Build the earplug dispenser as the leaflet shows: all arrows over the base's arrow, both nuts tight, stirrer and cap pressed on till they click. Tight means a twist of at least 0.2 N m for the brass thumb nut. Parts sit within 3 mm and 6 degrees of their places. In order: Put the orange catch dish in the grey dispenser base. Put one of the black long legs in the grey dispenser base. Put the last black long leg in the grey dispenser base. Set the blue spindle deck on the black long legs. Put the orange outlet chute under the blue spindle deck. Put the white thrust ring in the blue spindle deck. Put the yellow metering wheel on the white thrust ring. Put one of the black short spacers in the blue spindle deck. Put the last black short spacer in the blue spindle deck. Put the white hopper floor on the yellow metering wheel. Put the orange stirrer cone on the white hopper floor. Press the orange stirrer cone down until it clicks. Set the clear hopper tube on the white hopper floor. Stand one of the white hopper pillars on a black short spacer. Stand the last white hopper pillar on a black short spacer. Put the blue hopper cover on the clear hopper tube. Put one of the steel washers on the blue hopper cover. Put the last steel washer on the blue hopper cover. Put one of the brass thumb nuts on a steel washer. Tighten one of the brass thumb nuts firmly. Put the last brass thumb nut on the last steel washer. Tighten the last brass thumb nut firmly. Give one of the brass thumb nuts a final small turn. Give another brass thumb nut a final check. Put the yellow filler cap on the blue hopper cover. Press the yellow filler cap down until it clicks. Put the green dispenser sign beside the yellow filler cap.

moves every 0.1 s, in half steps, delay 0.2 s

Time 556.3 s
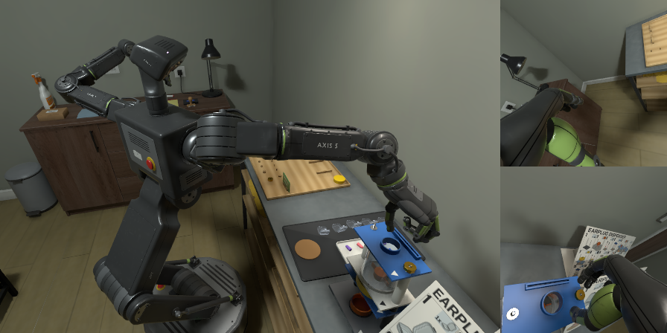C534 R582627367498600501591503459038t515520624i524573625m507573625r490540566l479539559e485569363 L386612597500600500433500426096t515512623i521394624m504394625r487393622l472396602e318593533

R479538600502466500500e499522488
R479540600500466500500
R478540603500466500500
R477538601500468500500
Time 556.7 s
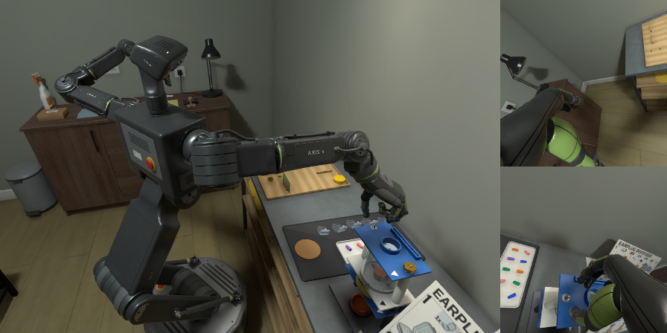C534 R576636391498600501599502487038t515520624i524573625m507573625r490540566l479539559e485576360 L386612597500600500433500426096t515512623i521394624m504394625r487393622l472396602e318593533

R479538598500468500500
R479540598500466500500
R479540600502466500500
R479538598502468500500
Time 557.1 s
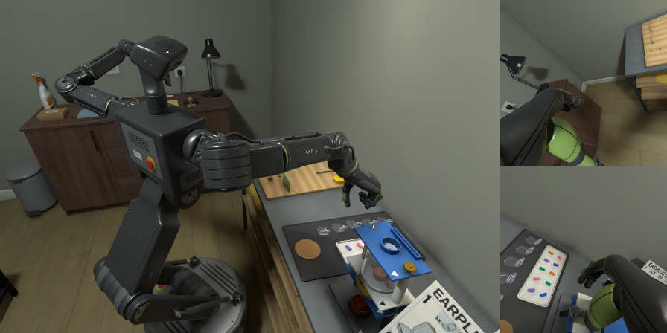C534 R571645412498600500599502512038t515520624i524573625m507573625r490540566l479539559e491578360 L386612597500600500433500426096t515512623i521394624m504394625r487393622l472396602e318593533

R477538599500468500500
R473538597500466500500e556518517
R469536597502466500500
R465536594500466500500
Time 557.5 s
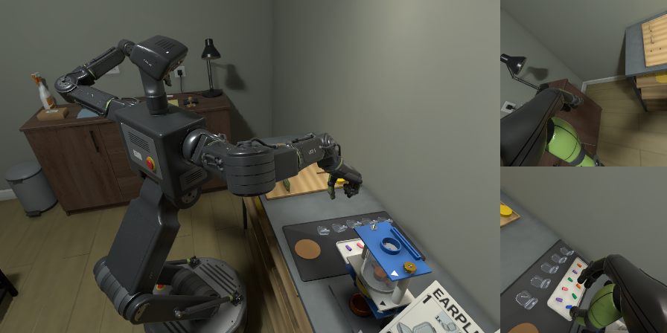C534 R567652431498600500594502533038t515520624i524573625m507573625r490540566l479539559e502582362 L386612597500600500433500426096t515512623i521394624m504394625r487393622l472396602e318593533

R459536594500466500500
R457534593500468500500
R454534591500468500500
R454534591502468500500
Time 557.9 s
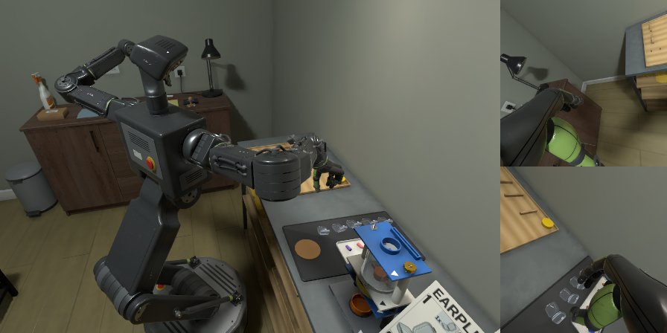C534 R558660451499600499583502555038t515520624i524573625m507573625r490540566l479539559e516590367 L386612597500600500433500426096t515512623i521394624m504394625r487393622l472396602e318593533

R452534591502466500500
R452532589500466500500
R452532589500468500500
R454534591500468500500
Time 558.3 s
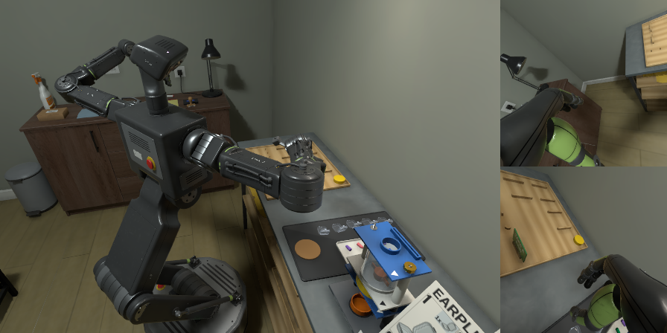C534 R547667470499600499567501574038t515520624i524573625m507573625r490540566l479539559e530607376 L386612597500600500433500426096t515512623i521394624m504394625r487393622l472396602e318593533

R454534591500466500500
R454532589500466500500
R452532589502468500500e526574584
R452534589502468500500
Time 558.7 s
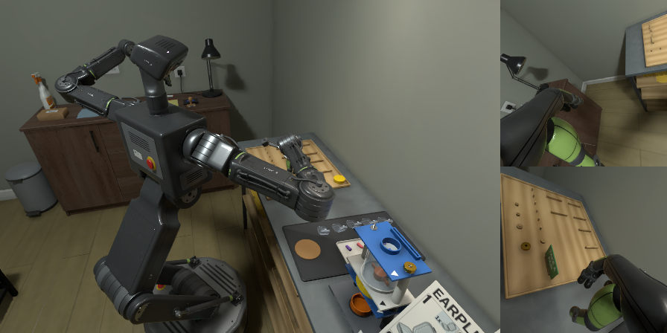C534 R536675493499600499544501590038t515520624i524573625m507573625r490540566l479539559e539628393 L386612597500600500433500426096t515512623i521394624m504394625r487393622l472396602e318593533

R454532589500468500500
R452532589500466500500
R454534587502468500500
R459540578502472500500
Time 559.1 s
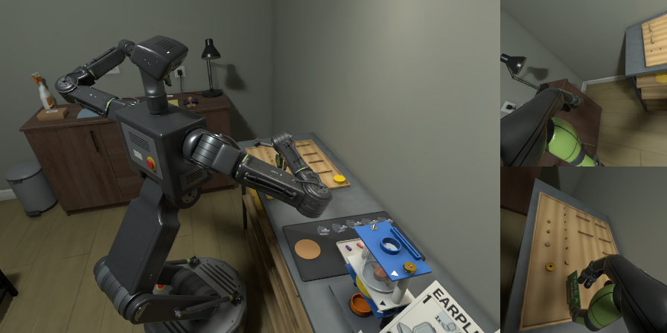C534 R527681510499600499523501597038t515520624i524573625m507573625r490540566l479539559e543641413 L386612597500600500433500426096t515512623i521394624m504394625r487393622l472396602e318593533

R468544563502476500500
R478546544502482500500
R486546525502490500500
R497538510502496500500
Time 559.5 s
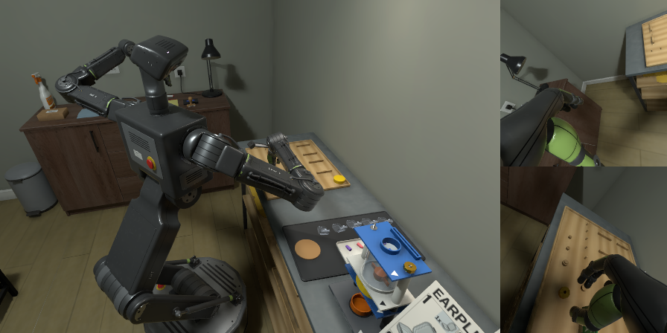C534 R520691524499600499505501600038t515520624i524573625m507573625r490540566l479539559e541649427 L386613597500600500433500426096t515512623i521394624m504394625r487393622l472396602e318593533

R500528502
R502514500
R502504498500500500500
hold
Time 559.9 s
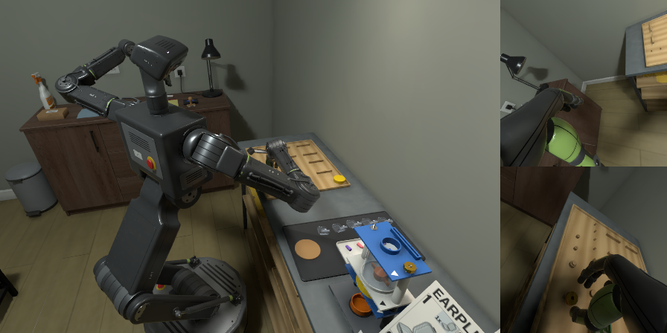C534 R519698526500600500503500600038t515520624i524573625m507573625r490540566l479539559e539652428 L386613597500600500433500426096t515512623i521394624m504394625r487393622l472396602e318593533

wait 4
R502498498
hold
R502498498
hold
hold
R502508498
R500518498
R500526498
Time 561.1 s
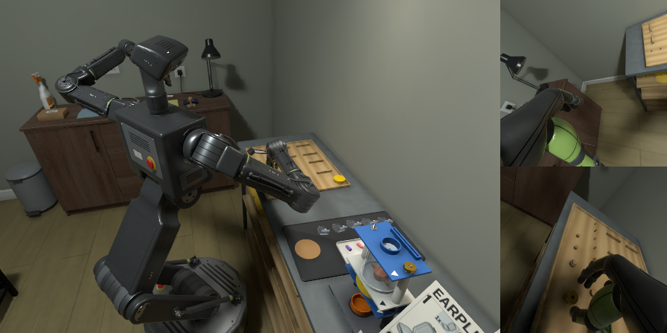C534 R519698526500600499503501600038t515520624i524573625m507573625r490540566l479539559e539652428 L386613597500600500433500426096t515512623i521394624m504394625r487393622l472396602e318593533

R500528498
R502524498
R500516498
R500508498
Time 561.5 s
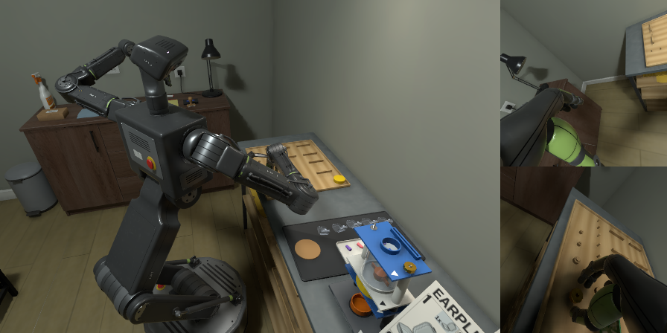C534 R519703526500600499503501600038t515520624i524573625m507573625r490540566l479539559e538654428 L386613597500600500433500426096t515512623i521394624m504394625r487393622l472396602e318593533

hold
hold
Rt500505500i500495500m500495500
hold
Rt500505500i500495500m500495500
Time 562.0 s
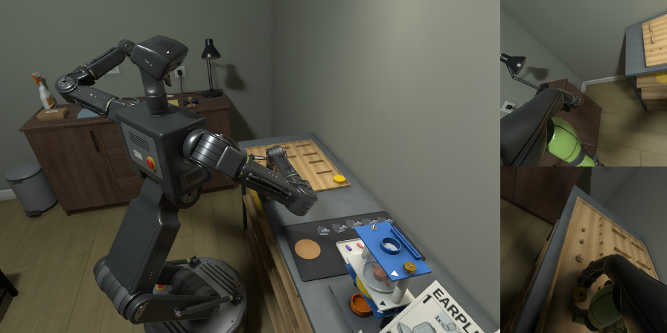C534 R519705526500600500503500600037t515520624i524573625m507573625r490540566l479539559e537655427 L386613597500600500433500426096t515512623i521394624m504394625r487393622l472396602e318593533

Rt500504500i500495500m500495500
Rt500504500i500495500m500495500
Ri500494500m500495500
Rt500504500i500494500m500495500
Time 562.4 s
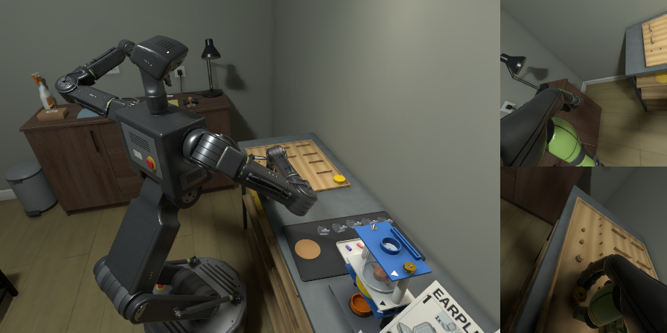C534 R519705526500600500503500600025t515526624i524568626m507566625r490540566l479539559e537655427 L386613597500600500433500426096t515512623i521394624m504394625r487393622l472396602e318593533

Rt500504500i500494500m500499500
Rt499500500i500498500m500499500
Rt500505498i499496498m499497498
Rt501511497i499494498m499494498r500500497l500500498
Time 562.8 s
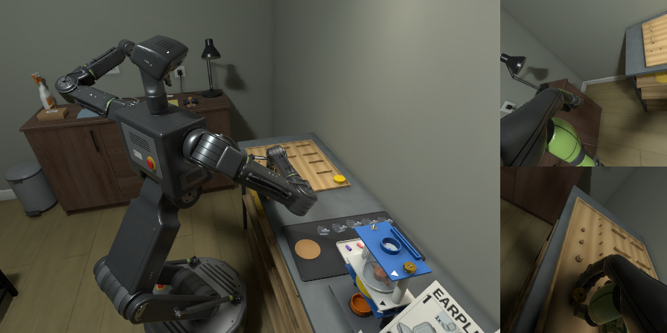C534 R519705526500600500503500600020t515528625i524563626m507563626r490540566l479539559e537655427 L386613597500600500433500426096t515512623i521394624m504394625r487393622l472396602e318593533

Rt502515496i498493498m499493497l501500497
Ri499493498r500500497
Rt501514496i499492498m500494498r500500497l501501497
R502500498r500500497
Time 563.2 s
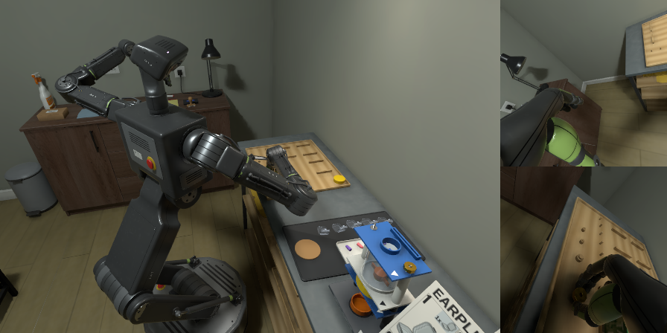C534 R519705526500600500503500600018t515529624i524563626m506561625r490540563l479539557e537655427 L386613597500600500433500426096t515512623i521394624m504394625r487393622l472396602e318593533

Rl500500498
Rr500501497l500500498
R500494498
R502484498m500493497r500501497l500501498
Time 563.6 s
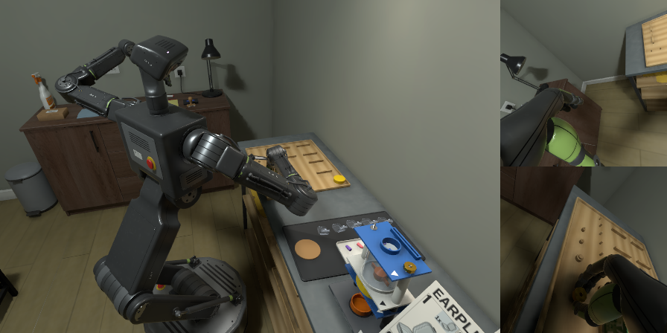C534 R519705526500600500503500600017t515530624i524563626m506562625r490540560l479540554e537655427 L386613597500600500433500426096t515512623i521394624m504394625r487393622l472396602e318593533

R506470495
R507458485
R513452471r500501499l500501499
R522448452500502500500
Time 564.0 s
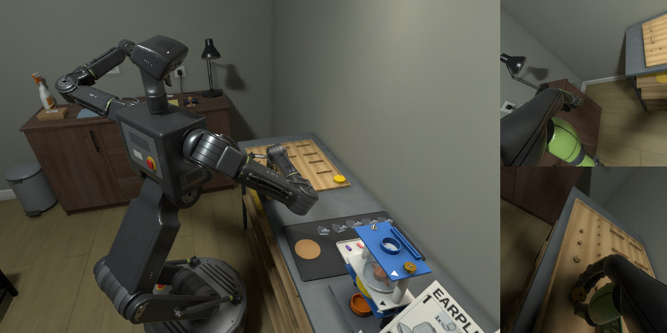C534 R520700524500600499503501600017t515530624i524563626m506561625r490541557l478541552e539652426 L386613597500600500433500426096t515512623i521394624m504394625r487393622l472396602e318593533

R530450433e518450434
R535454420500502500500t502514496r500501499l500501499
R538454412
R536458410500502502500
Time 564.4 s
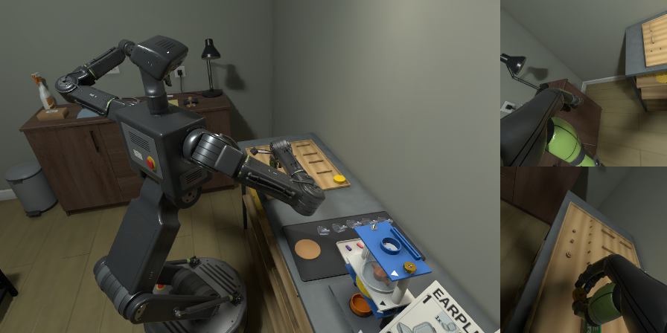C534 R526689511500600500504500600017t515530624i524563626m507561625r490542557l478542551e542643413 L386613597500600500433500426096t515512623i521394624m504394625r487393622l472396602e318593533

R538458410
R538458410500502500500
R538458410
R540458408498502500500i498491497r499501500
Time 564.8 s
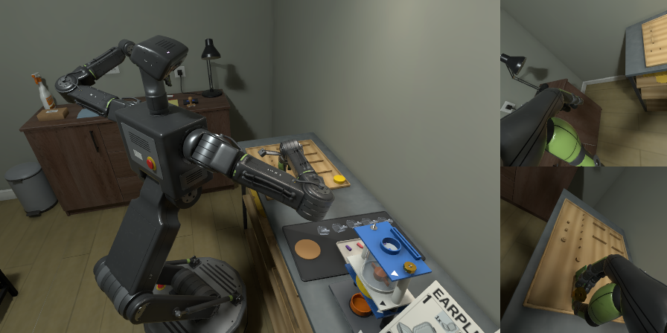C534 R533681494500600500506500600017t515530624i524563626m507561625r490542556l478542551e539627392 L386612597500600500433500426096t515512623i521394624m504394625r487393622l472396602e318593533

R540460410498504502500
R540460410
R540458410500502500500
R538458412500502500500e435426448
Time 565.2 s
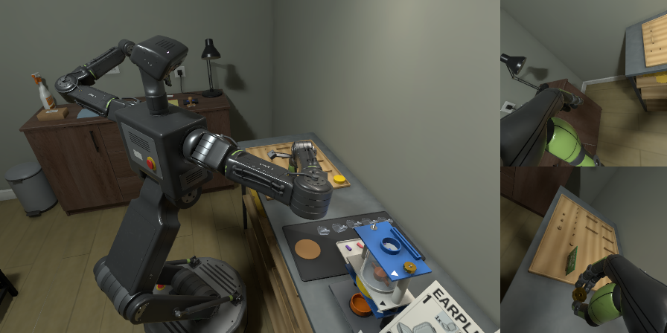C534 R542671472500600500508500600017t515530624i524562626m507561625r490543556l478542551e529606376 L386612597500600500433500426096t515512623i521394624m504394625r487393622l472396602e318593533

R538458412500502502500
R540460412500502502500
R540460410
R538460412498502500500
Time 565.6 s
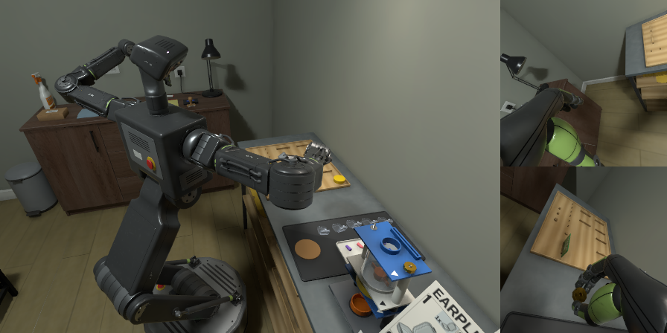C534 R549663455500600500510500600017t515530624i524562626m507561625r490543556l478542551e515593366 L386612597500600500433500426096t515512623i521394624m504394625r487393622l472396602e318593533

R538458410
R538460412500502502500
R538460412500502502500
R540460412498502500500
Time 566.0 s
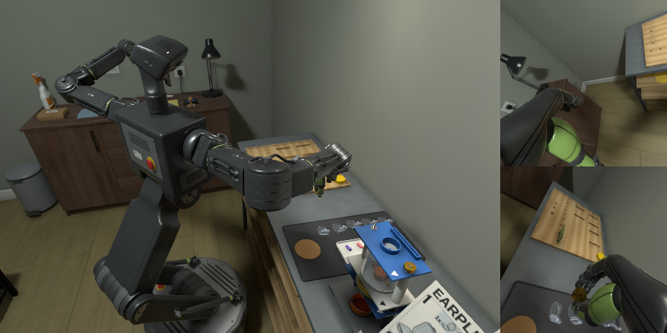C534 R557655435500600500511500599017t515530624i524562626m506561625r490543556l478542551e504590360 L386612597500600500433500426096t515512623i521394624m504394625r487393622l472396602e318593533

R540458412498502500500
R540460412
R540460414498502500500
R540458412498504500500
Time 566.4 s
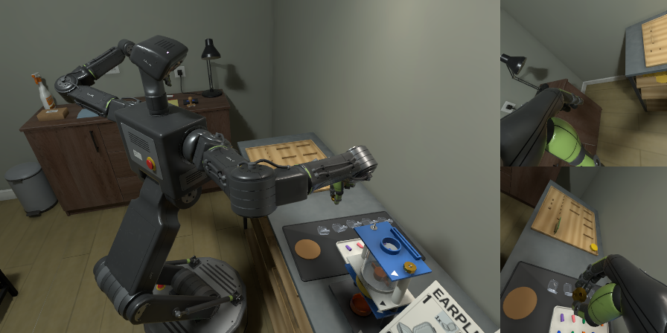C534 R566645413499600501513499599017t515530624i524562626m506561625r490543556l478542551e500591358 L386612597500600500433500426096t515512623i521394624m504394625r487393622l472396602e318593533

R536462416t501514496m500495498
R535466424500502502500
R532474437e519500510
R527482445498502500500e519496510
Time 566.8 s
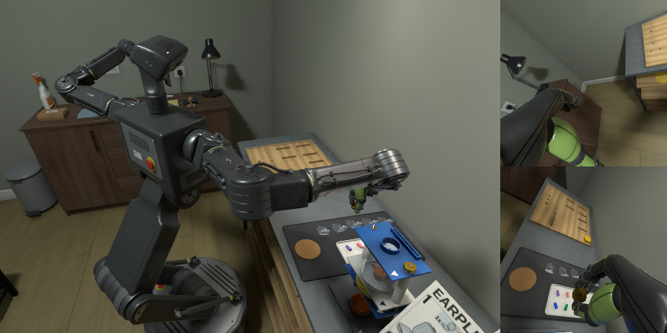C534 R573638397499600501515499599017t515530624i524562626m507561625r490543556l478542551e501592358 L386612597500600500433500426096t515512623i521394624m504394625r487393622l472396602e318593533

R520492460
R514502475
R507508487
hold
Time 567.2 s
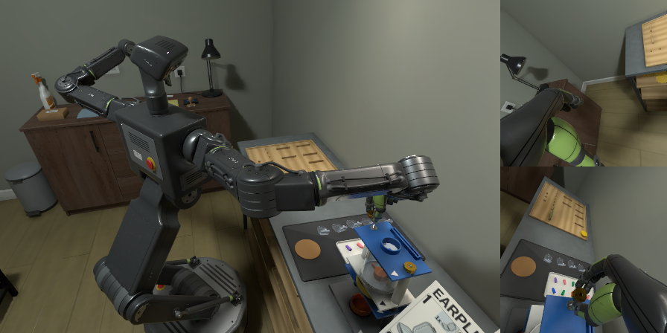C534 R578635385499600501516499599017t515530624i524562626m507561625r490543556l478542551e505593360 L386612597500600500433500426096t515512623i521394624m504394625r487393622l472396602e318593533

hold
hold
hold
hold
R501498506
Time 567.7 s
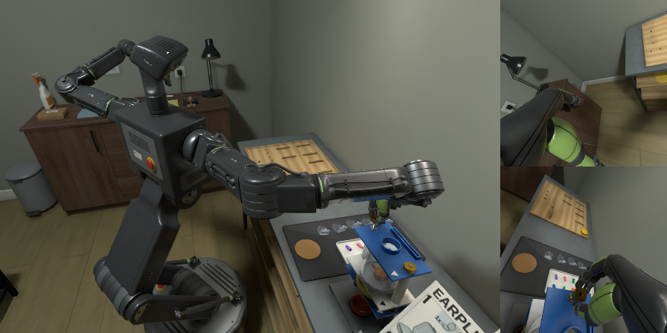C534 R579636384499600500516500599017t515530624i524562626m507561625r490543556l478542551e505593360 L386612597500600500433500426096t515512623i521394624m504394625r487393622l472396602e318593533

hold
hold
hold
hold
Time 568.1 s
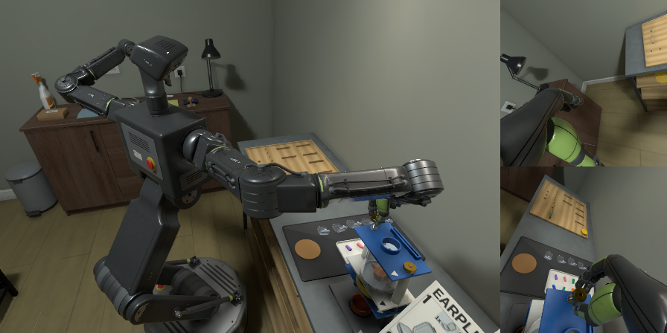C534 R579636385499600500516500599017t515530624i524562626m507561625r490543556l478542551e505593360 L386612597500600500433500426096t515512623i521394624m504394625r487393622l472396602e318593533

Re502518496
Re503534494
Re508538495
Re508536497
Re510532499
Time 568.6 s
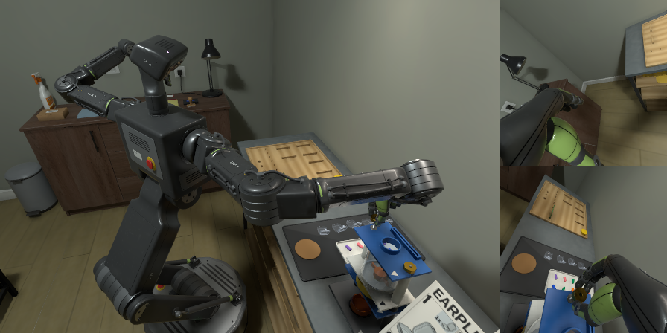C534 R579636385499600500516500599017t515530624i524562626m507561625r490543556l478542551e506598359 L386612597500600500433500426096t515512623i521394624m504394625r487393622l472396602e318593533

Re506534499
R500500504e510532501
hold
hold
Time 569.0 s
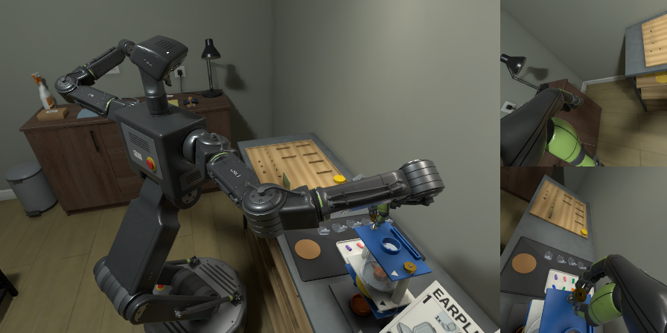C534 R579636385499600500516500599017t515530624i524562626m507561625r490543556l478542551e508606359 L386612597500600500433500426096t515512623i521394624m504394625r487393622l472396602e318593533

hold
R500498502
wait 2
R500500502500500502500
R502504502502500502500
R502506504
